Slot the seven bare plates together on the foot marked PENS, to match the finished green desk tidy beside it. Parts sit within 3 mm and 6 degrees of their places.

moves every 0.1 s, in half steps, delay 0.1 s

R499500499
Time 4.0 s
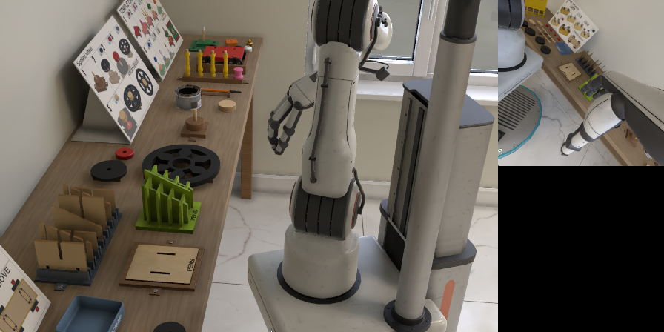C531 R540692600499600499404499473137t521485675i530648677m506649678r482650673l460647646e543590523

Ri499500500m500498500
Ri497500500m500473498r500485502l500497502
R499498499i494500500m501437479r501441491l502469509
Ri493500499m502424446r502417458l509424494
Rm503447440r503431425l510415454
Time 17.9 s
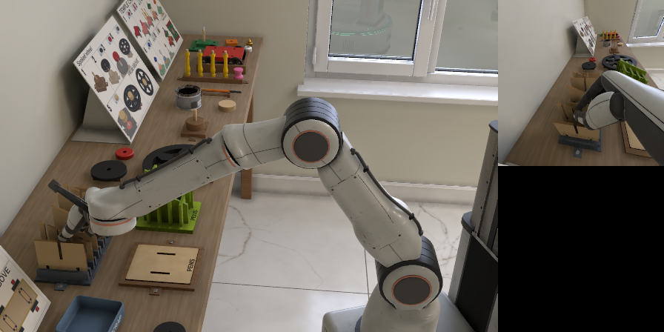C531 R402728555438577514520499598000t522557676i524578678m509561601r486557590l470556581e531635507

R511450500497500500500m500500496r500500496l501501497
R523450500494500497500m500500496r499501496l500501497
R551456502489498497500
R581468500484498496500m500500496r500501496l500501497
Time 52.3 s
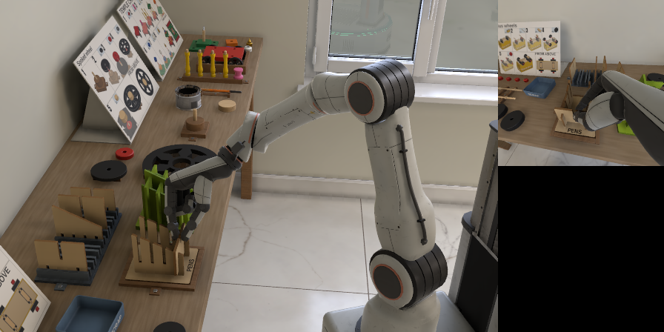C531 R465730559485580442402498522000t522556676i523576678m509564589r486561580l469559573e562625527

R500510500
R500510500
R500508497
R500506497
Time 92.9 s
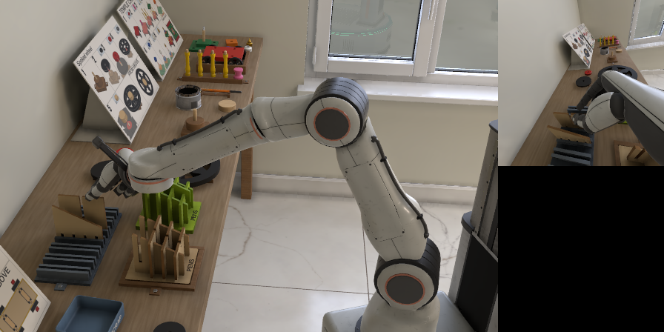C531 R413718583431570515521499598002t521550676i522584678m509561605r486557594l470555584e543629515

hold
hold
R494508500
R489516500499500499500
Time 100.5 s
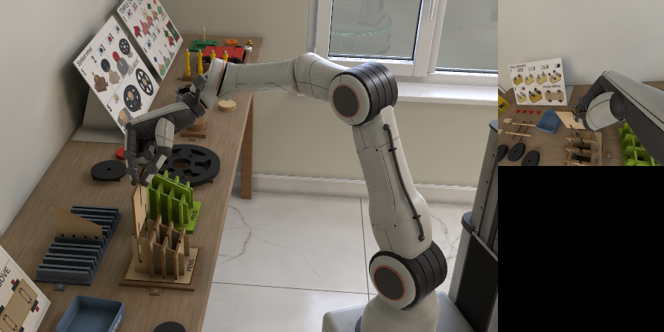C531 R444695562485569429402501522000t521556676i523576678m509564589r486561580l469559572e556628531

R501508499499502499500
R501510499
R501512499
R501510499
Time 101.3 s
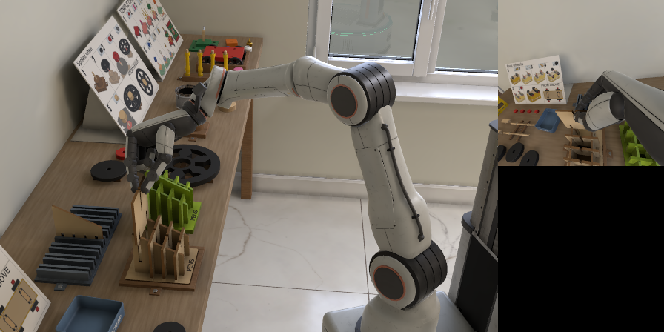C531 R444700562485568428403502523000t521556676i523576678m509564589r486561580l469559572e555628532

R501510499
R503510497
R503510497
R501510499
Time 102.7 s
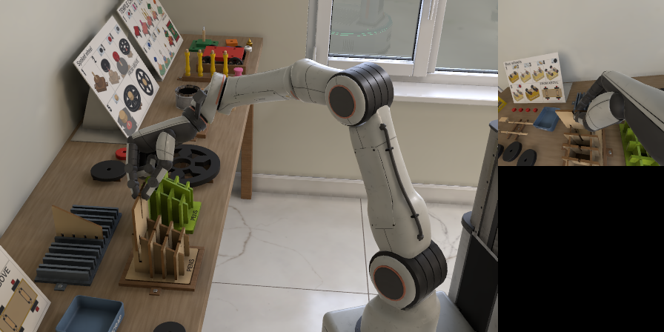C531 R444703561485568428403502523000t521556676i523576678m509564589r486561580l469559572e555629532

R501500501
hold
R501504499
R501508499t507531487i506471486
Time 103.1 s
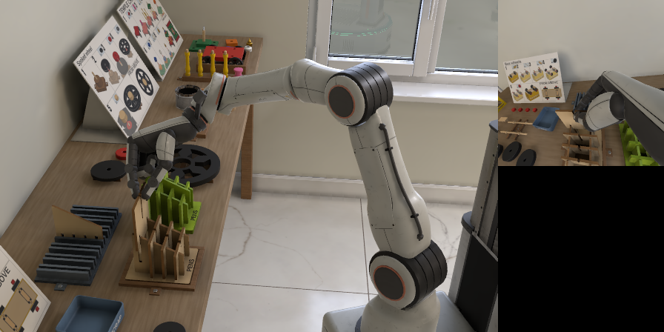C531 R444703562485568428403502523000t521556676i523576678m509564589r486561580l469559572e554629533

R501510499
R501510499
R503510497
R501508499
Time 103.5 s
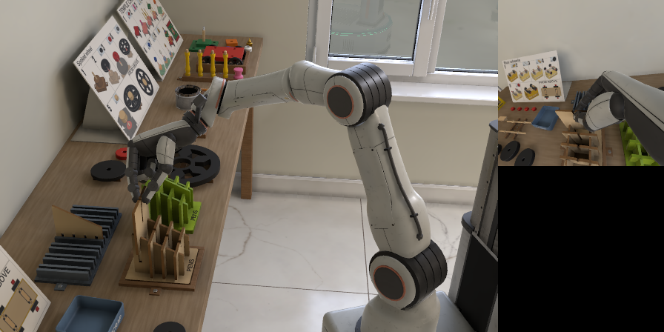C531 R444706562485568428403502523000t521556676i523576678m509564589r486561580l469559572e554629533

R501508499501500501500
R501510499
R501510499
R501510499
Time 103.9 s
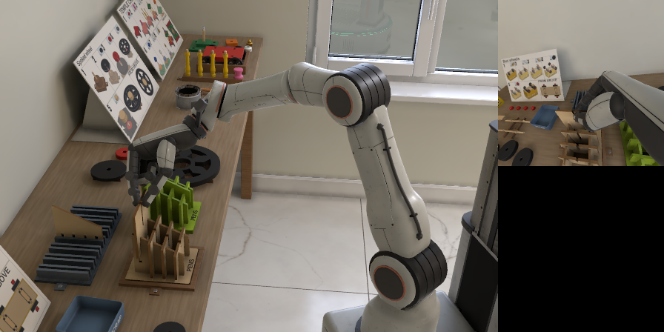C531 R444709562484568429403501523000t521556676i523576678m509564589r486561580l469559572e553630534

R501510499
R501510499
R501510499
R501510499
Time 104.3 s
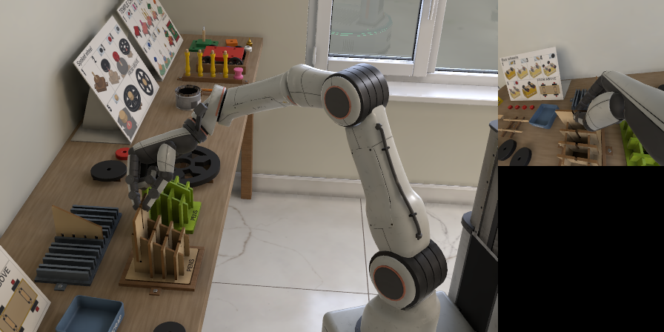C531 R444711562484568428403501523000t521556676i523576678m509564589r486561580l469559572e553630535

R501510499
R501510499
R503510500
R501510499
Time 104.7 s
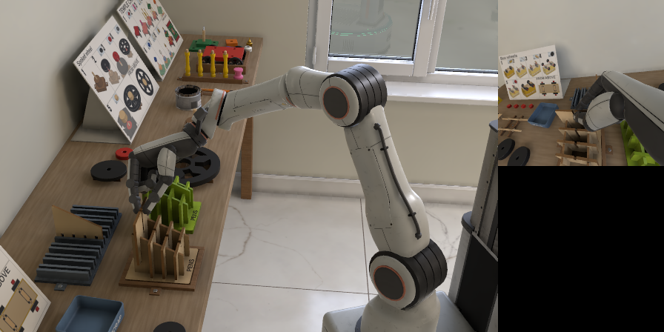C531 R444714562484568428403501523000t521556676i523576678m509564589r486561580l469559572e552630535

R501508499
R501508499
R501510499
R501510499
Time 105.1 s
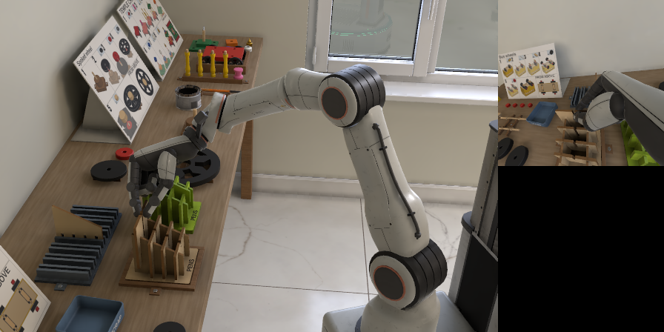C531 R444716562484568429403501523000t521556676i523576678m509564589r486561580l469559572e552631536

R503510497
R503510497
R501510499
R501510499
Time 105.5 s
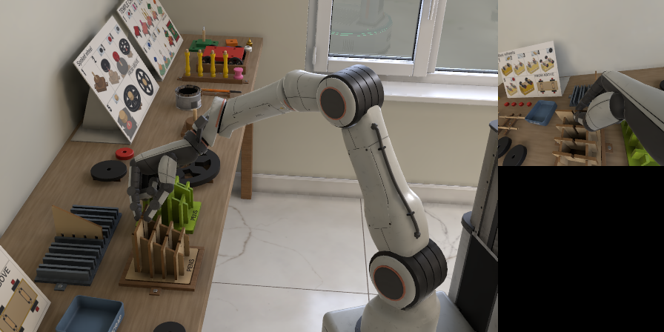C531 R444719562484568428403501523000t521556676i523576678m509564589r486561580l469559572e551632537

R501510499
R501510499
R501508499
R501508499
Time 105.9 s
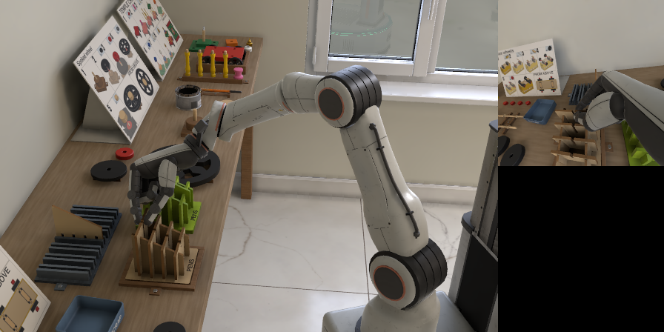C531 R445722562484568428403501523000t521556676i523576678m509564589r486561580l469559572e550632537

R501506499
hold
R501498499
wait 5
Rt503516494i502485494
Rt501500500i500499500
Rt500499500i500501500
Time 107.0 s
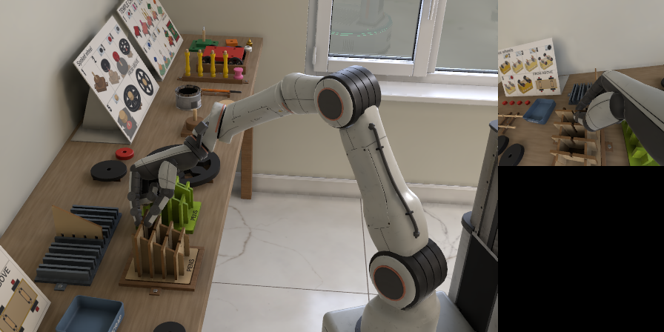C531 R444722562484568429403501523000t521555676i523576678m509564589r486561580l469559572e550632537

Rt500499500i500501500
Rt500499500i500502500
Rt500498500i499502500
Ri499502499
hold
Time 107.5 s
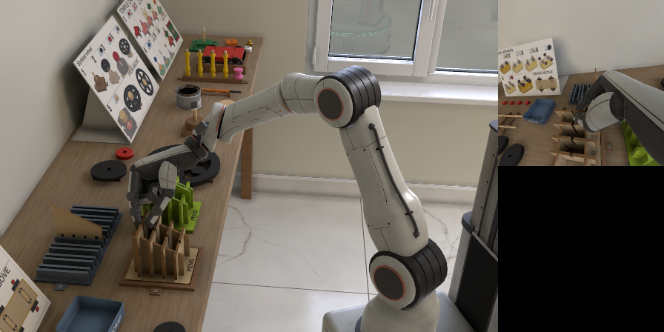C531 R444722562484568429403501523000t521552676i523579678m509564589r486561580l469559572e550632537

Ri500503500m500498506r500497504l501498503
Rt500499500m500499506r500496505l501496505
R501490499i500502501m500499511r500498509l501498507
R501474499501504499500i499501501r500499505l500499505
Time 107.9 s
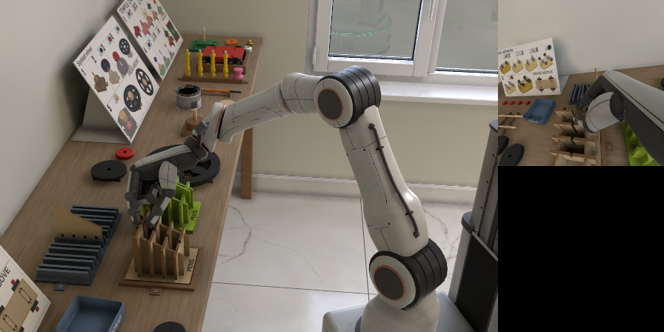C531 R444722562484568429403501523000t521551676i523582678m509562594r486558583l470557575e550632537

R501462499504510499500m499501505r500500503
R500460497510518496500m499500503r500500503l500500502
R496466499514526494500m500500503r500500503l501500502
R490470499518530493500r500500503l501500502
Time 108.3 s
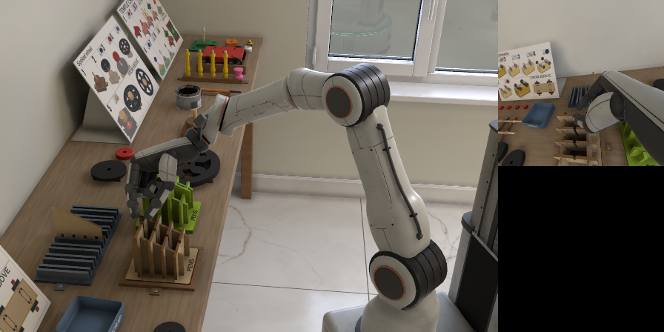C531 R444715562479572433405502532001t521551676i522583679m509562602r486558590l469556581e556627529

R486476500520532491500m500500502r500500503l501500503
R483480500520534488500
R480486503517534488500l500500502
R477490503515534490500
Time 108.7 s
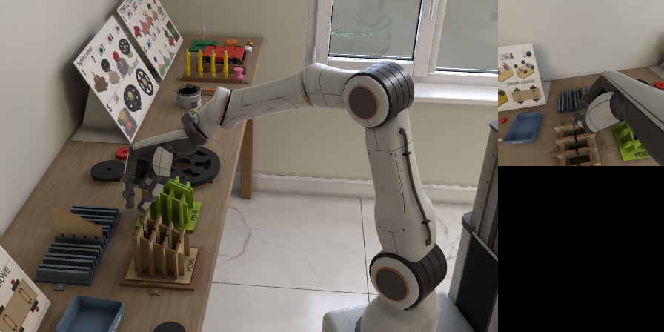C531 R441712563471580447415504552001t521551676i522583679m509562605r486558593l470556584e562623521

R476496505514534491500
R477498503511532491500
R477500503510530493500
R476500505508528494500
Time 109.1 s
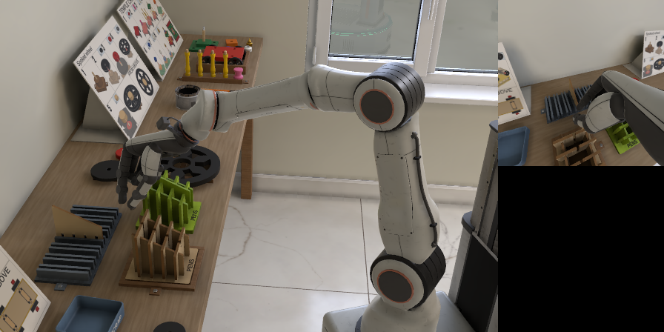C531 R436711565466586462430504572001t521551676i522583679m509562605r486558593l469556585e565622515

R479502505506526497500
R479506505503526497500
R476508505503528497500
R475510506503528500500
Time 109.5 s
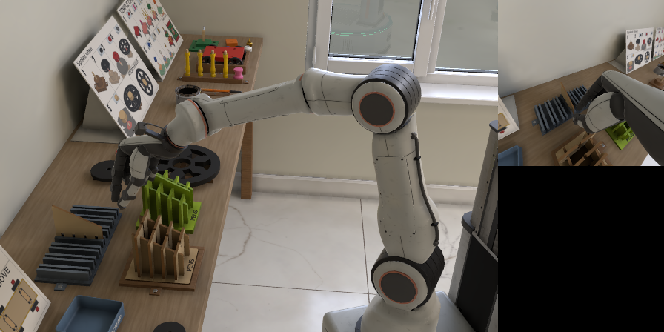C531 R430712567462589474449503586001t521551676i522583679m509562605r486558593l469556585e561622514

R475512506501530501500t500499501
R475514506500532506500
R473516507499534507500
R473520507500534508500
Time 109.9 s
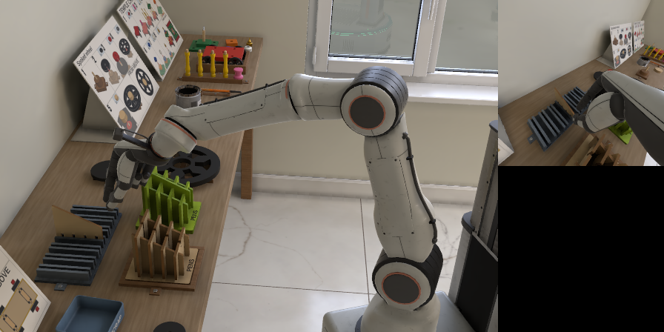C531 R424714569456588482466502594002t521550677i522583679m509562605r486558593l469556585e557623514

R470522507500536511500
R470524507500536514500
R472524506502536516500
R473526505503536517500
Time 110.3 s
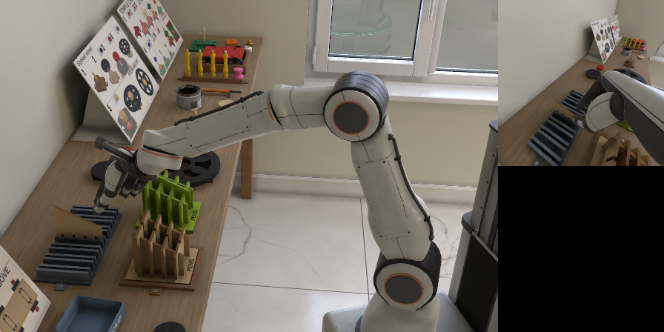C531 R417719572446584494491501600002t521550677i522583679m509562605r486558593l469556585e549626514

R473526505503532517500
R477524503503528514500
R484518502503520508500
R492510500501512504500
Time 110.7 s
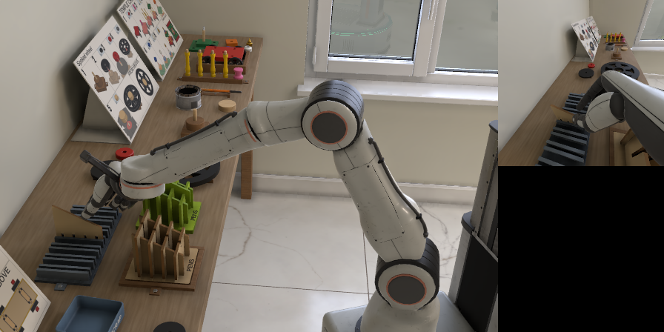C531 R411724574438578510515500599002t521550677i522583679m509562605r486558593l469556585e540630513

hold
R501498499
hold
hold
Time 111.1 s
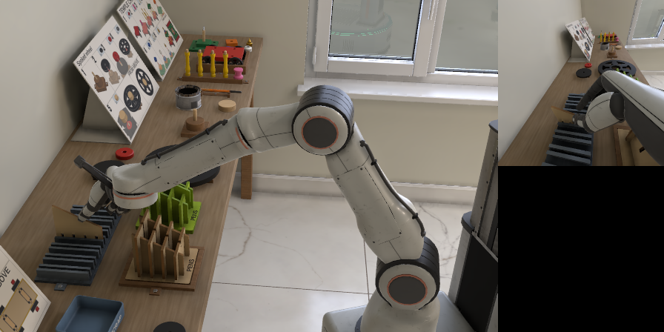C531 R410726574437576514520499598002t521550677i522583679m509562605r486558593l469556585e537632513

hold
hold
hold
R503498503
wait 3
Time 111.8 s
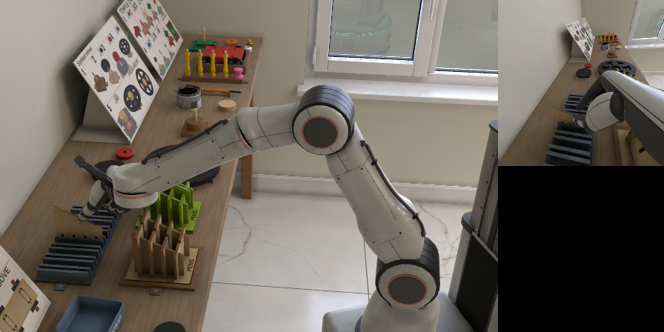C531 R410726574437576514520499598002t521550677i522583679m509562605r486558593l469556585e537632513

R496506501
R489516503
R486518503
R487516502
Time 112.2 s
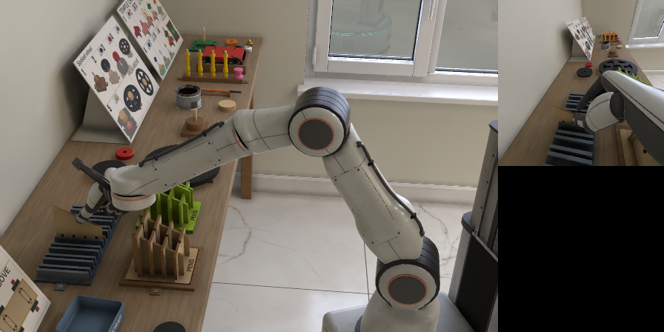C531 R408729575437577514520499598002t521550677i522583679m509562605r486558593l469556585e534634514

R487514502501500501500
R490514502
R496508501
hold
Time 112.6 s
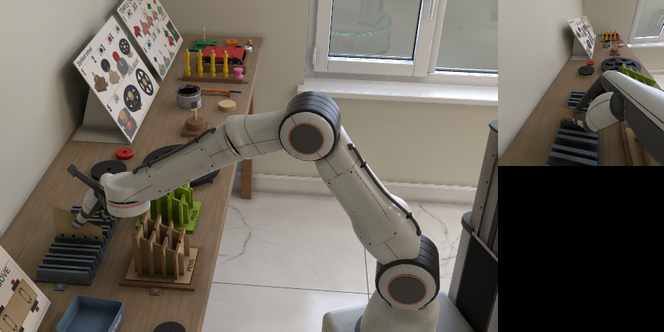C531 R405732575437576514520499598002t521550677i522583679m509562605r486558593l469556585e531636514

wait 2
Rt501504500i501496500
Rt501506500i501494500
Rt501506500i501493500
Rt500506500i501494500
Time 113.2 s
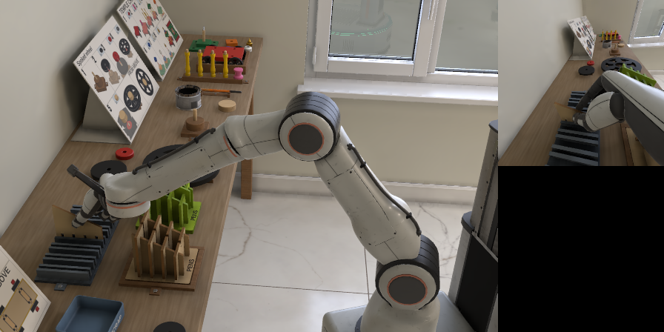C531 R405731575437576514520499598000t521554677i523579679m509562605r486558593l469556585e531636514

Rt500507497i501492497l501500499
Rt502519492i504480491m500500496r500500496l501500497
Rt503531486i505469485l501500496
Rt504533486i506468485m500500495r500500496
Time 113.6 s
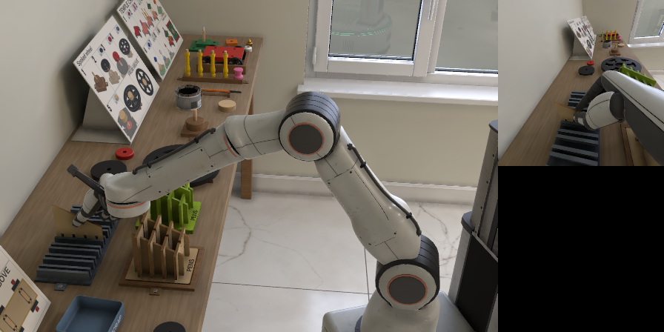C531 R405732575437576514520499598000t522555676i525576678m509562603r486557591l470556583e531636514

R501494501m500500496r500500496l501501496
R501478501i505468485m500500496r500500496
R503460500m500500496r500501496l501501497
R504444499m500500496r499501496l500501497
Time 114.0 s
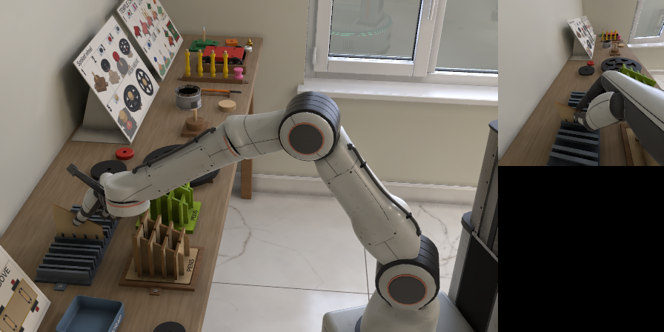C531 R405730575437576514520499598000t521556676i523576678m509562598r486557587l470557578e532636514

R510438496m500500496r499501496l500501497
R524428490m500500496r499501496l500501497
R541418484m500500496r500501497l500501497
R562418477
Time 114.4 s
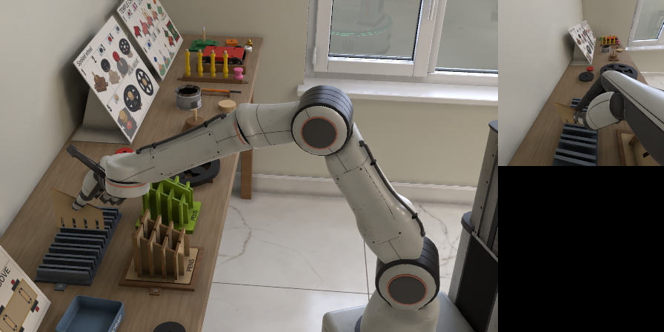C531 R408715574437576514520499598000t521556676i523576678m509563592r486558582l469558574e542629512

R576430471m500501497r500502498
R584442468
R589452466
R594462466
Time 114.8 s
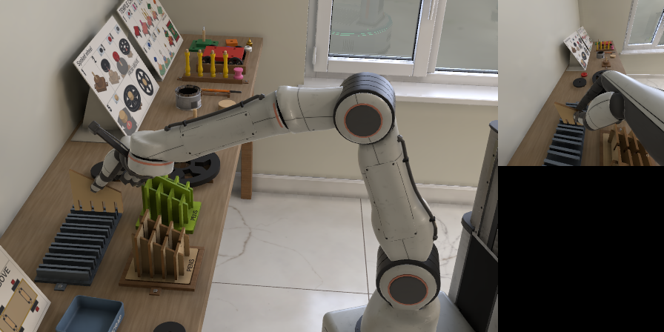C531 R424701568436576514520499598000t521556676i523576678m509564589r486560580l469559573e561622507

R597470466
R597482463
R596490465
R582504471
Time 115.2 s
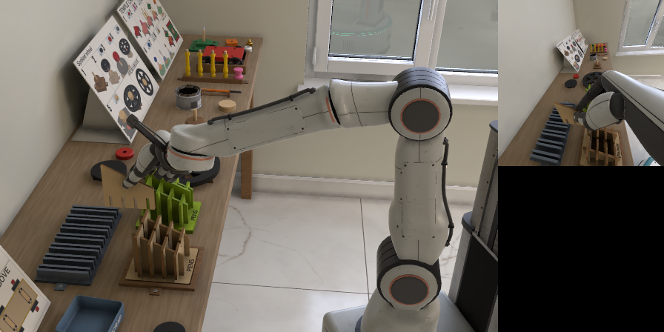C531 R442695561436576514520499598000t521556676i523576678m509564589r486560580l469559573e578619504

R563516478
R539524485499500496500
R521524493
R507518498
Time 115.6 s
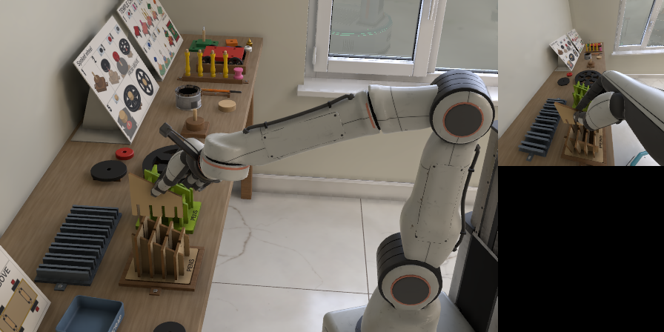C531 R457698556436576514520499598000t521556676i523576678m509564589r486560580l469559573e591620502

R503506500
hold
hold
hold
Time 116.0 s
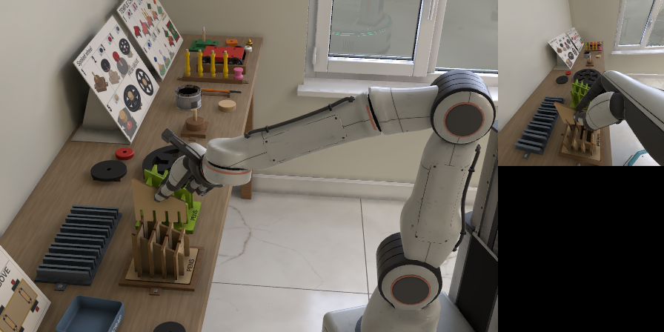C531 R458700556437577514520499598000t521556676i523576678m509564589r486560580l469559573e591620502

hold
hold
hold
R500500500
hold
hold
R500500500
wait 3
R500500500
R500502500500500503500
R500504500
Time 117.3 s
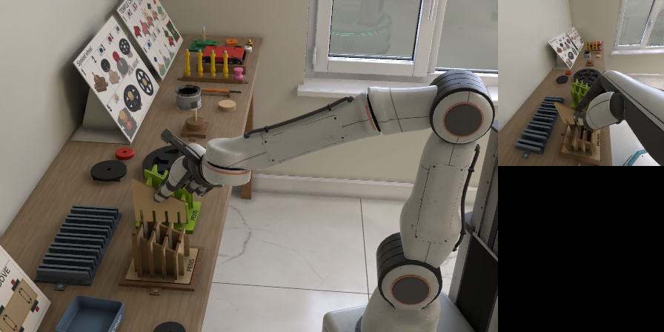C531 R457700556437577514520499598000t521556676i523576678m509564589r486560580l469559573e591620502

R500504500501502501500
R500504500501502501500
R500504500
R500508500
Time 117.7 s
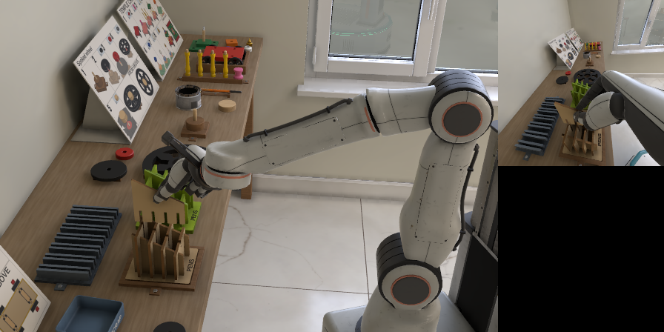C531 R457701556436576515521498598000t521556676i523576678m509564589r486560580l469559573e590620502

R500510500
R500510500
R500510500
R500510500
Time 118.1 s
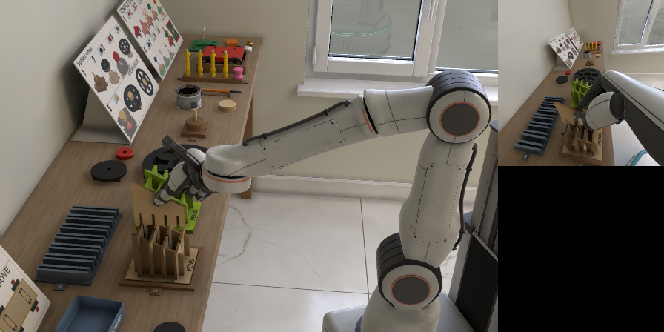C531 R457703556436576515521498598000t521556676i523576678m509564589r486560580l469559573e589619503

R500510500t506532486i506469485r499501499
R501510501
R501510501
R500510500
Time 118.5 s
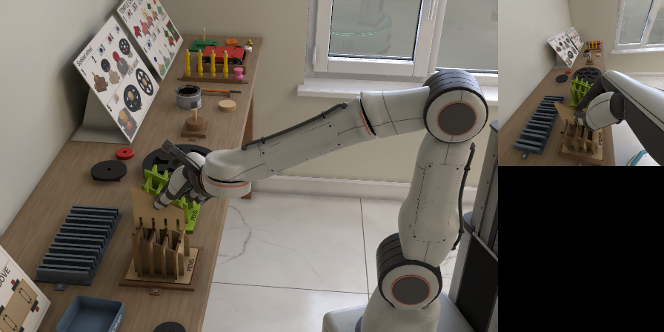C531 R457706556436576515521498598000t521556676i523576678m509564589r485561579l469559572e588619503

R501512499
R501512499
R500510500
R500508500
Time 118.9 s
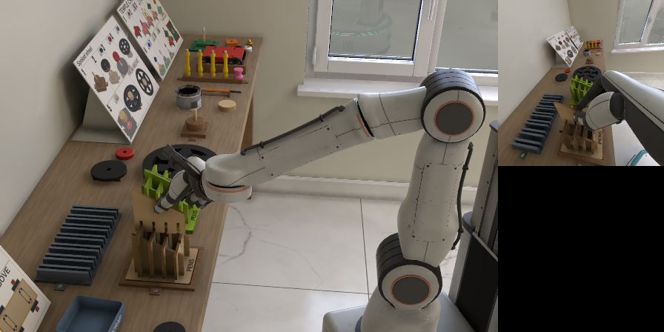C531 R457708556436575515521498598000t521556676i524576678m509564589r485561579l469559572e587619503

hold
hold
R500500500
hold
hold
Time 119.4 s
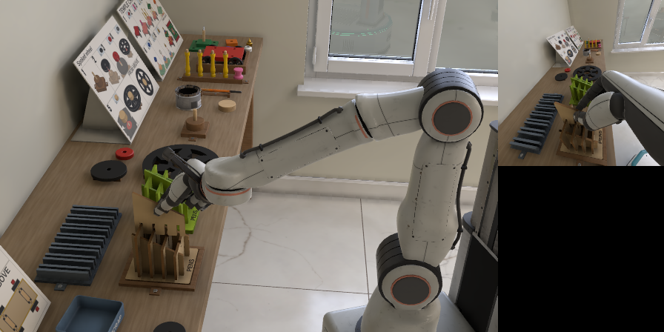C531 R457710556436576515521498598000t521556676i524576678m509564589r485561579l469559572e586619503

hold
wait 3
R503500500500502500500
hold
hold
